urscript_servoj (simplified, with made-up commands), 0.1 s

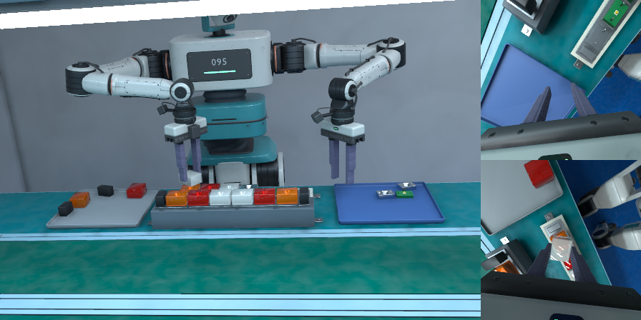R joints 94 32 -99 122 -91 83 39, 347 -94 83, 0 -1 -100, -78 63 -1, 45. L joints 97 76 -106 117 88 -80 -11, 382 355 67, 0 -1 -100, -79 -61 0, 49. Torso joints 295. Base. Camera 1877 176 659, -94 -7 -33, -5 100 -7
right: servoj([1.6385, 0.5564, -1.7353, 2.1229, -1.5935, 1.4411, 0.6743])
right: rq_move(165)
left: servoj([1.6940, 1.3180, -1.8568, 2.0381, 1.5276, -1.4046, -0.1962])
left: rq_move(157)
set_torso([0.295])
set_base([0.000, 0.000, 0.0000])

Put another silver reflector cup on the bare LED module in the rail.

right: servoj([1.6227, 0.3821, -1.7105, 2.0480, -1.5844, 1.4439, 0.6084])
right: rq_move(185)
left: servoj([1.6780, 1.3893, -1.8569, 1.9445, 1.5160, -1.3952, -0.5580])
left: rq_move(167)
set_torso([0.296])
set_base([0.000, 0.000, 0.0001])
